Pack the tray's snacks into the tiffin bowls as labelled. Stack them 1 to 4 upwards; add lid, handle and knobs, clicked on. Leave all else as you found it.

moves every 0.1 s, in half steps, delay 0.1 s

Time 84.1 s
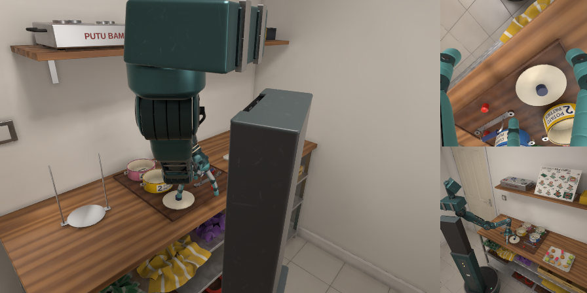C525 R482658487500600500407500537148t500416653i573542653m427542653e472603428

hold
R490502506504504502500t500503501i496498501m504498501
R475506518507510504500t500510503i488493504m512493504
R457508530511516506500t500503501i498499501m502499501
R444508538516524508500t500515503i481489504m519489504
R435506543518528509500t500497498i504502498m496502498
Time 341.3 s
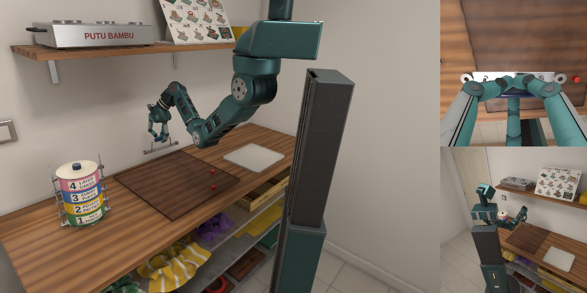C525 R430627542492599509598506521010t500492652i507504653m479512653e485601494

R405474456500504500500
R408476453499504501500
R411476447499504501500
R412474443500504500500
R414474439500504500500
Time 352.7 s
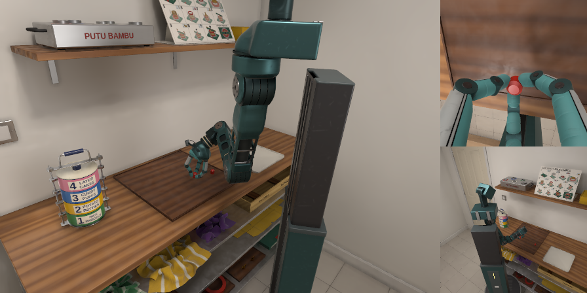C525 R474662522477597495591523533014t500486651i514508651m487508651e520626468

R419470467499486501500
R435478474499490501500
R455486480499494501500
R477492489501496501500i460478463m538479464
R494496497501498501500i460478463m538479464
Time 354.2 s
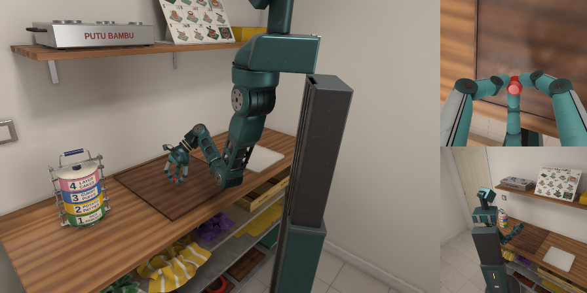C525 R455667513477597492587524543014t500486651i514508651m487508650e512634470

R500512500i460478462m539480464e499524504
Ri460478462m539480464
Ri460478462m539480464
Ri460478463m539480465
Ri460478463m539480465
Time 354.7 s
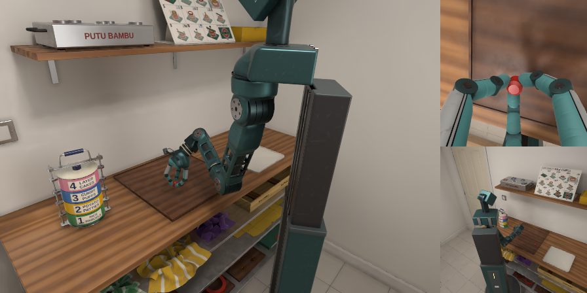C525 R455670513477597492587524543014t500486651i514508651m487508650e512639470

R497498497i460478462m539480464
R482482487500502500500i460478462m539480464
R460464474i460478462m539480464
R441448463500504500500i460478462m539481464
R429438455i460478462m539481464
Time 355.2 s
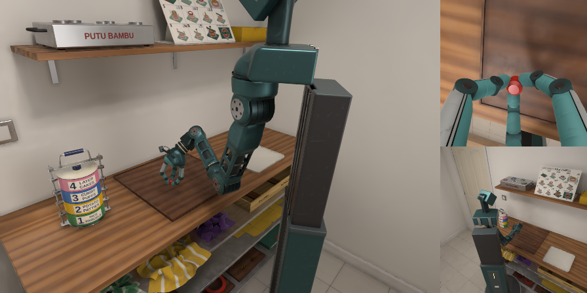C525 R449665510477597492587524542014t500486651i514508651m487508650e511639470

R425434450500504500500i460478462m539481464
R422434450500504500500i460478462m539481464
R421438452i460478462m539481464
R421440452500502500500i460478462m539481464
R418440449500504500500i460479462m539481464
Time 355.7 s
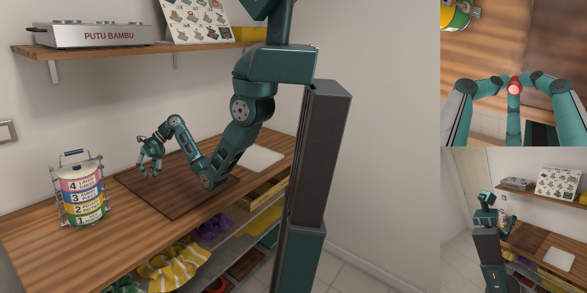C525 R426646495478597493589523539014t500486651i514508651m487508650e495634472

R417442447i460479462m539481464
R417446447499504501500i460479462m539481464
R415450449t500531479i460479463m539481465
R414450447500504500500i460479463m539481465
R414450447500504500500i460479462m539481464
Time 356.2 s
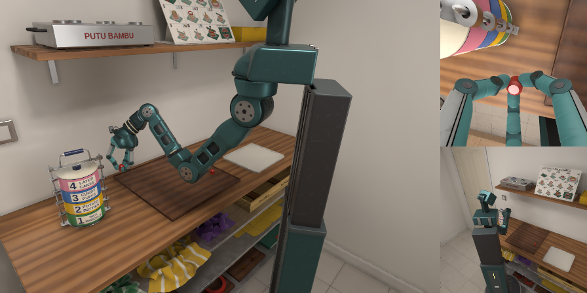C525 R406633483478597493590523537014t500486651i514508651m487508650e480626470

R412452449500506500500i460479462m539481464
R410456449500506500500i460479462m539481464
R410458449501506501500i459479462m539481464
R408460450501508501500i459479462m539481464
R407462455500508500500i459479462m539481464
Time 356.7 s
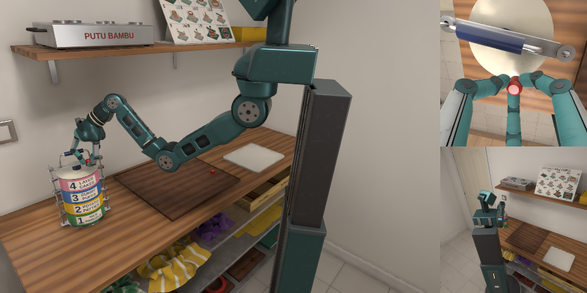C525 R379620468479598495593522531014t500486651i514508651m487508650e458608463

R407466460499508501500i459479462m539481464
R411476470500508503500i459479462m539481464
R418488480501508501500i459479462m539481464
R434504496i459479462m539481464
R453514504i459479462m539481464
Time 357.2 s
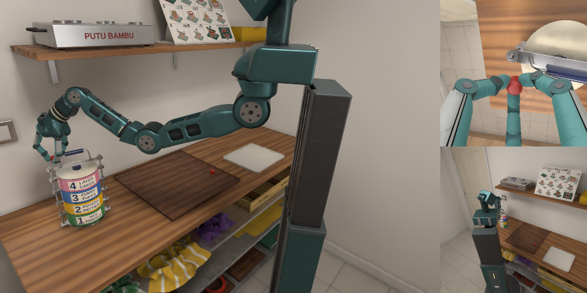C525 R357615460479598496595521525014t500486651i514508651m487508650e446588457

R476512507t500530479i459479462m539481464
Ri459479462m539481464
Ri459479462m540481464
Ri459479462m540481464
Ri459479462m540481464
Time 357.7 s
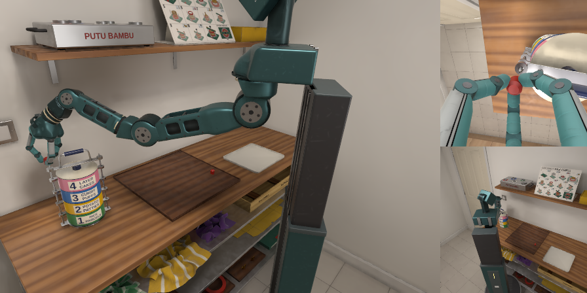C525 R354616461478598496594522525014t500486651i514508651m487508650e445585457

Ri459479461m540481464
R500502503i459479461m540481464
Ri459479461m540481464
Ri459479461m540482464
Ri459479461m540482464
Ri459479461m540482464
Ri459479461m540482464
R497506506i459479461m540482464
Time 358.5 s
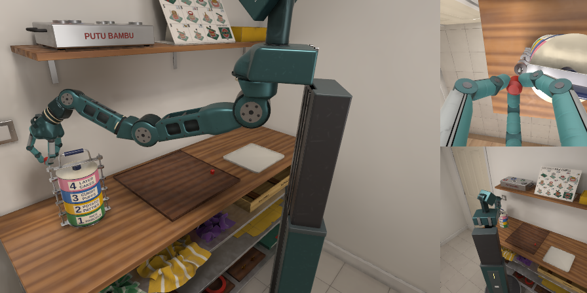C525 R354617461478598496594522525014t500486651i514508651m487508650e445585458

R491512514500500497500i459479461m540482464
R491516517i459479461m540482464
R494520508499500499500i459479461m540482464
R499526501i459479461m540482464
R500528500i459479461m540482464
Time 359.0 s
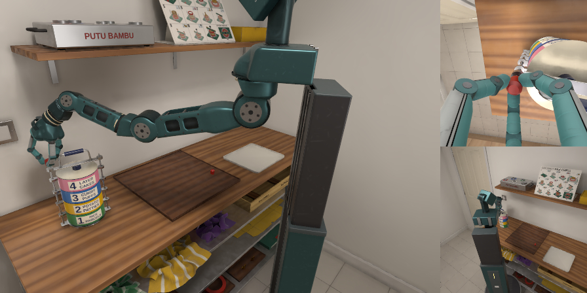C525 R352621464480598496595520525014t500486651i514508651m487508650e444582459

R501530499i459479461m540482464
R500536500t501530480i460479463m540482464
R500548500i460479463m540482464
R500560500t500532477i461478465m537479466
R500564500
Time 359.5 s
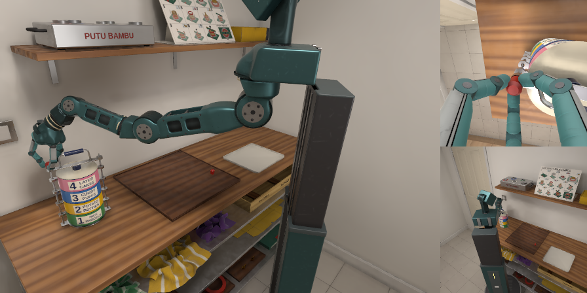C525 R352623463477597496594523524014t500486651i514508650m487507650e445583459

hold
R499562501500500492500
hold
R501560501
R500552500
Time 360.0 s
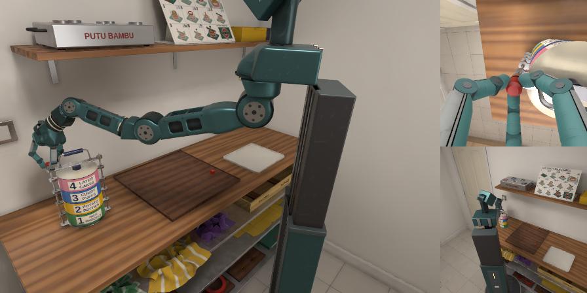C525 R352624463476597497594524524013t500486651i514508650m487507649e445584459

R499540501
R499528501
R500518500
R500506500
R500496500
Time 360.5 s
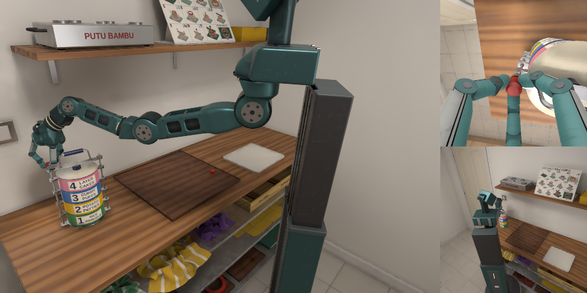C525 R352624464479598496595521524014t500486651i514508650m487508649e445583459

R500492500
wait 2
R501496501
R501500501t500525484i469482476m530482477
Rt500509496i488493494m512493494
Rt500499500i500500501m500500501
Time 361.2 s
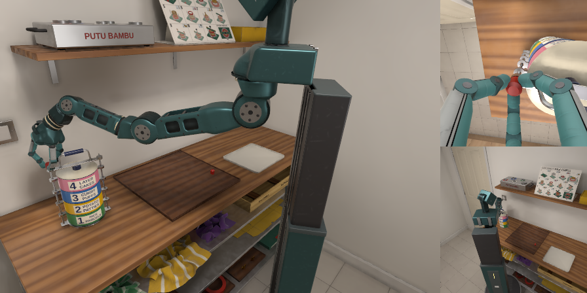C525 R352623464480598496595520524014t500486651i514508650m486508650e445583459

Rt500499500i501500500m499500500
R500502500t500499499i501501499m499500499
Rt500499499i501501499m499501499
Rt500495499i504502500m496502500
Rt500492500i506504501m494504501
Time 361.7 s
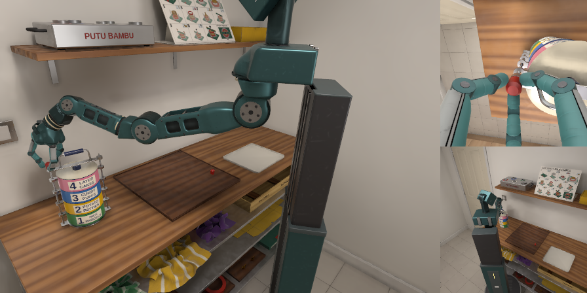C525 R352623464480598496595521524020t500482651i516509651m484509650e445583459

Rt500493501m494504502
Ri503502501m497502502
hold
Ri500500501
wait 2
R500474500
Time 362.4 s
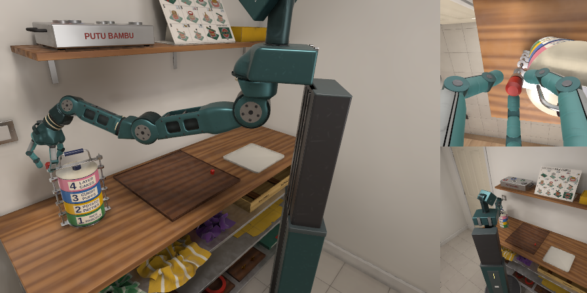C525 R352623464480598496595521524034t500475652i522513652m478513652e445583459

R503448503
R517430520499500499500
R537436540497500494500i499499500m501500500
R558448558497502497500i499500500
R575470567496504499500
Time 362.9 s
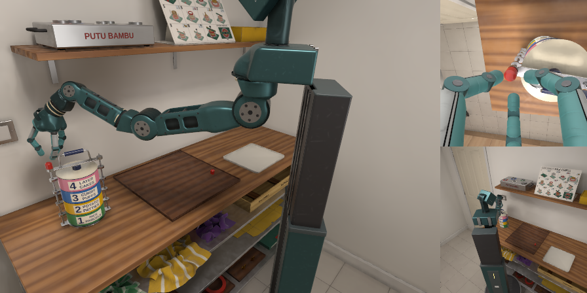C525 R357609469481598495595519524033t500475652i521512652m478512652e445583464

R585492568497506497500
R588502568497508497500
R589510567497510497500
R589518567499510496500t500499500
R589524564499508496500t500501500
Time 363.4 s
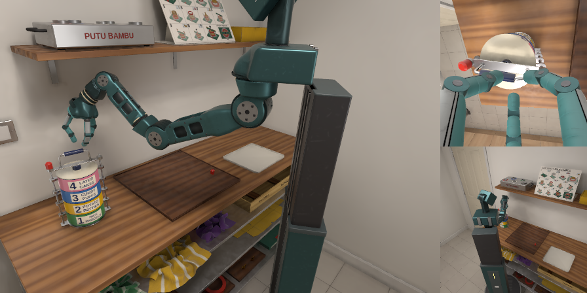C525 R380608487481598494597520517033t500475652i521512652m479512652e456598475

R589528564500508497500
R588532562500510497500
R588534560499510496500
R586536558499508496500
R586538558501508496500
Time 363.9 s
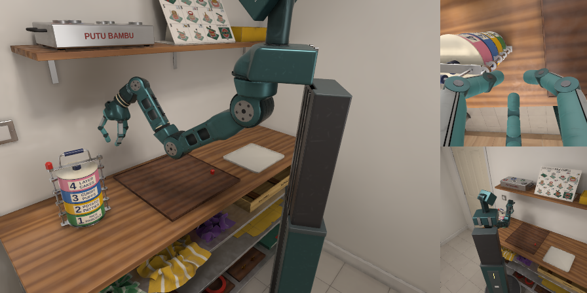C525 R404615504483598495598518509032t500476652i521512652m479512652e470611484

R586538558501508496500
R586540558500508494500i499500500
R583544558500508494500
R582544557500508494500
R582544557500508497500
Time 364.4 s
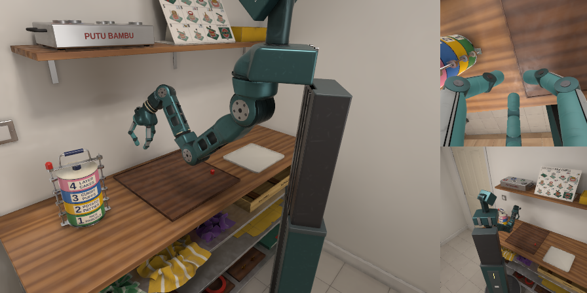C525 R425625518485599497599515502032t500476652i521512652m479512652e483619488

R582546557500508497500
R582548557501508496500
R580548558500506494500
R580548558500506494500
R580548558500506494500t500499500
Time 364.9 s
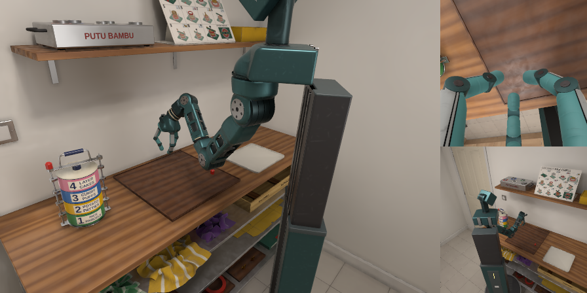C525 R449639535489599498599511495032t500476652i521512652m479512652e500626492

R579550557500506494500t500500501
R579550557500506494500
R578550558501506496500t500501500
R579550560503504494500
R579548557501504493500
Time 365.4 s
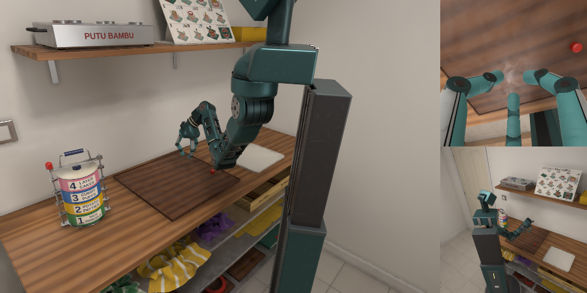C525 R471653551493600498599507489032t500476653i520512652m479512652e511627495

R579548557501506493500
R580548555501506493500
R579546551503506494500
R564536541503504494500
R545526528501504496500
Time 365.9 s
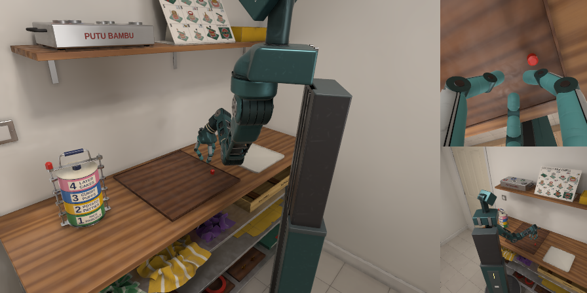C525 R492666566498600499599501484031t500476652i520512652m479512652e519624500

R524514513
R507504504
hold
hold
hold
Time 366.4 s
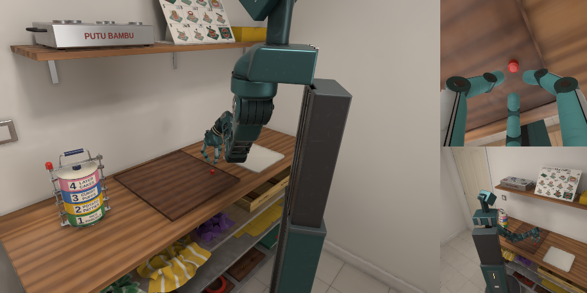C525 R497668569500600500599500483031t500476652i520512652m479512652e520623501

hold
R499498499
hold
hold
hold
R501522499
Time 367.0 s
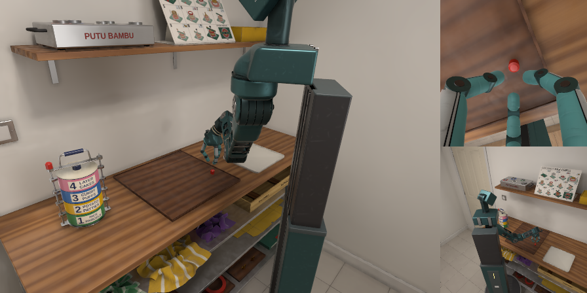C525 R497668568500600500599500483031t500476652i520512652m479512652e520623501

R501544499
R501554499
R500552500
R499550499
R499542499
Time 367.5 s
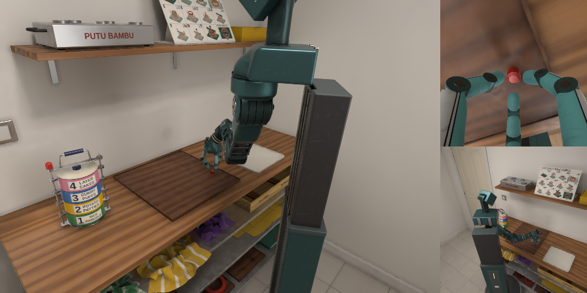C525 R497681568500600499599500483031t500476652i520512652m479512652e520624500

R500524500
R500508500
hold
Rt500502500i498499500m502499500
Rt500504500i496498500m504498500
Rt500504500i496498500
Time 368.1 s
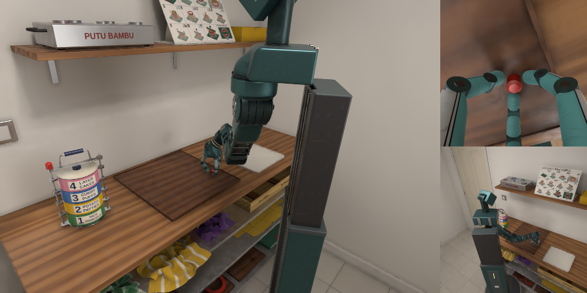C525 R497684568500600500599500483028t500478652i519511652m480511652e520624500

Rt500504500i496497500m504498500
Rt500504500i496497500m504498500
Rt500504500i496497500m504498500
Rt500502500i498499500m504498500
Rt500507497i491495495m509495495
Rt500520488i474485481m525485482
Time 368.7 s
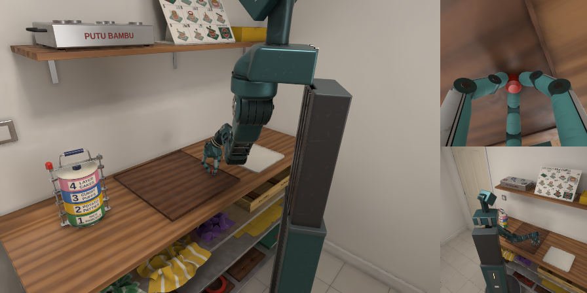C525 R497684568500600500599500483019t500482653i515509653m484509653e520624500

Rt500532478i462478465m537478466
Rt500534476i460477461m539477463
Rt500532477
hold
hold
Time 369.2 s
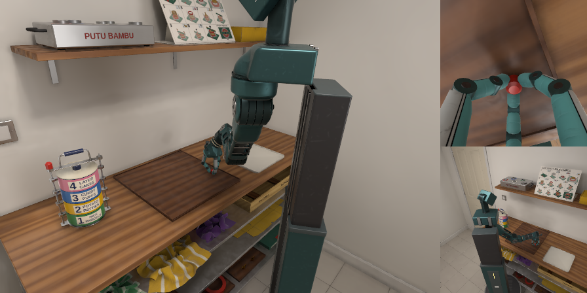C525 R497684568500600500599500483015t500485651i514508651m486508651e520624500

R500472500t500531478
R499442499
R487420490500498500500
R469414477500496500500
R445426459500494500500
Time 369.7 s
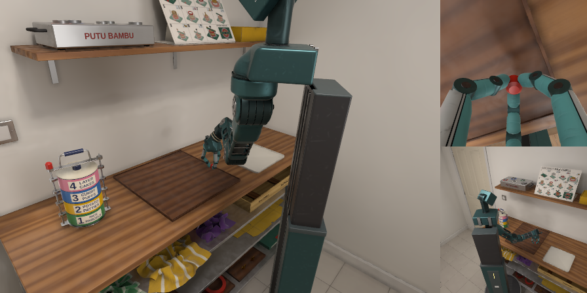C525 R495671567500600500599500484015t500485651i514508651m486508651e519625499

R425444445499492499500
R415458438499492499500
R414462436499494501500
R414462436499494501500
R414462436
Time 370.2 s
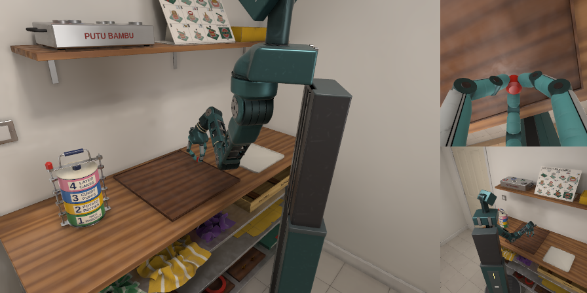C525 R477658553500600500599500490015t500485651i514508651m486508651e511627494

R414462436500496500500
R415458438500494500500
R417456439499494501500
R415456438499494501500
R415458438500494500500
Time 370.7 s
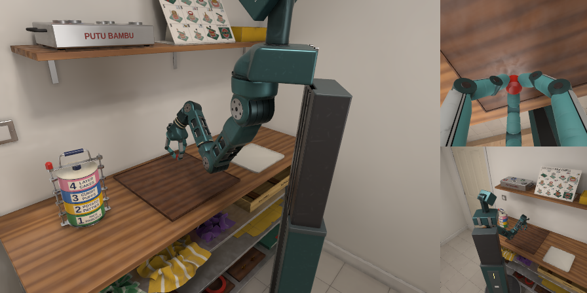C525 R451646535500600500600500495015t500485651i514508651m486508651e496627488

R415456438500494500500
R415456438499494501500
R417458439499494501500t500531479m540478463
R417460439500494500500
R415458438500494500500
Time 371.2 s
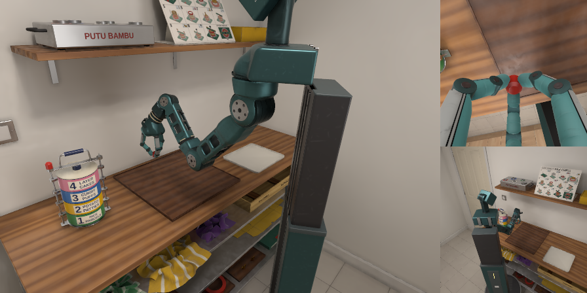C525 R428635518500600500600500501015t500485651i514508651m486508651e481620484

R414458436
R414460436500496500500
R415462438500494500500
R415462438499494501500
R415462438500494503500
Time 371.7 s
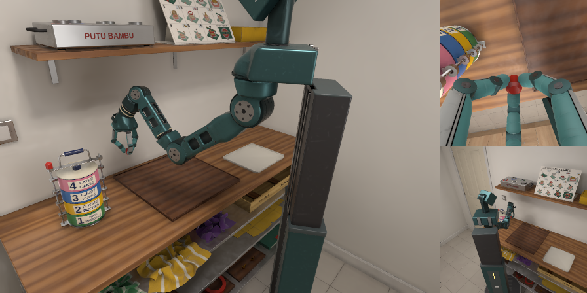C525 R405624501501600500600499505015t500485651i514508651m486508651e464609477

R420462439501494501500i460478462m540478463
R436468450i460478462m540478462
R453476465499498501500i460478462m540478462
R477488483499498501500i460478462m540478462
R493496496i460478462m540478462
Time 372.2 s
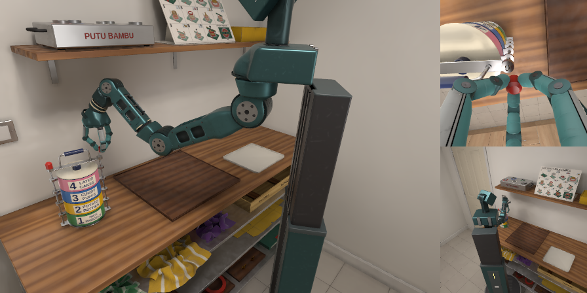C525 R388616488501600500600500509015t500485651i514508651m486508651e454598471

Ri460478462m540479462
Ri460478462m540479462
R500500503i460478462m540479462
R493508510499500499500i460478462m540479462
R486514517i460478462m540479462
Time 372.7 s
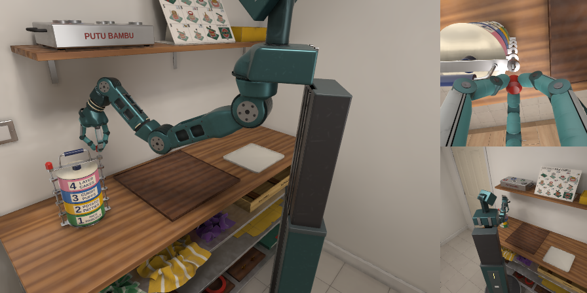C525 R388616488500600499600500510015t500485651i514508651m486508651e454598472

R489518514499500499500i460478462m540479462
R496522507i460478462m540479462
R500526503i460478462m540479462
R501528499i460478462m540479462
R500528500i460478462m540479463
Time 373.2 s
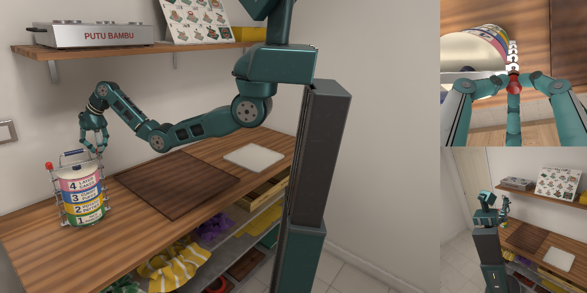C525 R386622490501600498600499510015t500485651i514508651m486508651e455599472

R499530501i460478462m540479463
R500540503i460478462m540479462
R499546501t500531478i461478464m539478464
R499546501
hold
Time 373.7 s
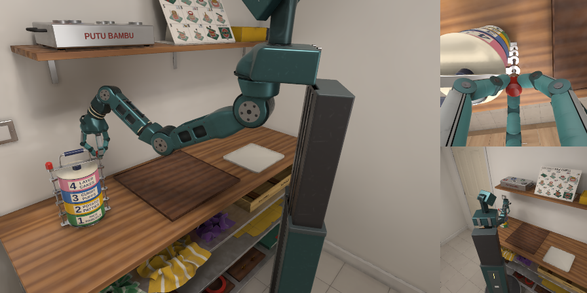C525 R386624490499600499600501510013t500486650i513507650m486508650e456600472

hold
R499530501
R499516501
R499504501
R500494500
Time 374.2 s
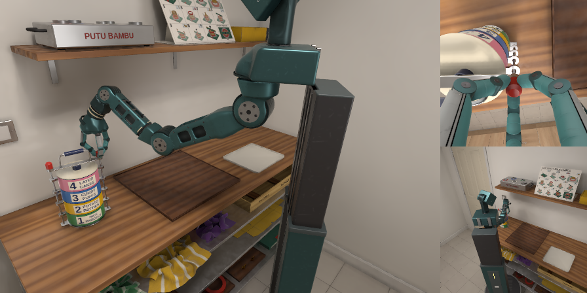C525 R386624490501600499600500510013t500486650i512507650m486508650e455599472

R501492501
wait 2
R501496501
R501498501t500524485i469482475m532481475
R501500501t500508496i488493494m512493494
Rt500499500i500500501m500500501
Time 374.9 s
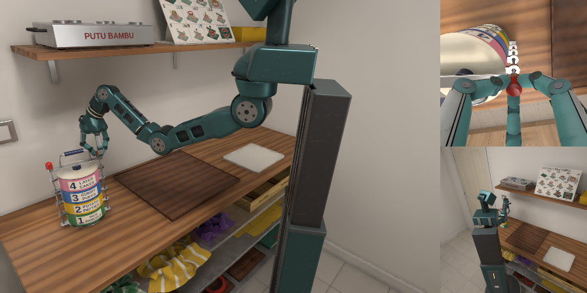C525 R386623490501600499600499510014t500486650i513507650m485508651e455599472

Rt500499500i501500500m499500500
Rt500499499i501501499m499501499
Rt500499499i501501499m499501499
Rt500496500i505503500m497502500
R500500500t500493501i506504501m496502500
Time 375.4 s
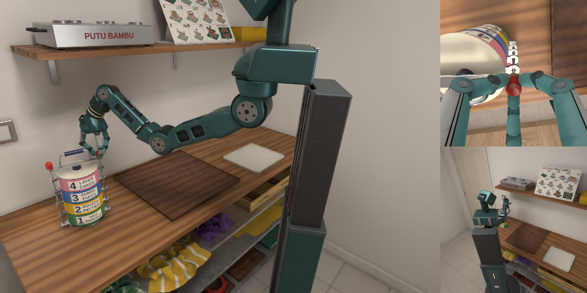C525 R386623490501600499600499510020t500483650i515509651m483510651e455599472

Rt500494502m496502501
Rt500496502i503502501
Rt500498501
hold
Rt500499500
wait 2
R500476500
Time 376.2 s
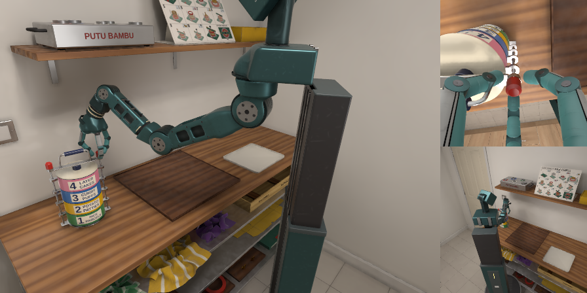C525 R386623490501600499600499510033t500475652i521512652m478512652e455599472

R501454501t500498500i502501500m498501500
R506448506501500501500
R514458511501500504500t500497500i503502500m497501500
R520474517503500506500t500497500i503502500m497502500
R524492521503500506500i503502500
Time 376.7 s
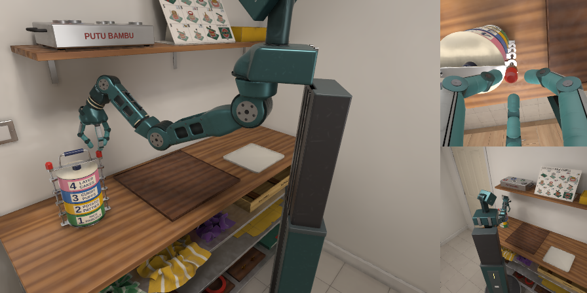C525 R387613492499600500600501510038t500472652i523514652m476514652e454596474

R528502523501500507500t500496500i504502500m497502500
R531504526501500507500
R532502530501500507500t500495500i504502500m496502500
R535500530501500507500t500498500
R537500531503500508500t500495500i504503500m495503500
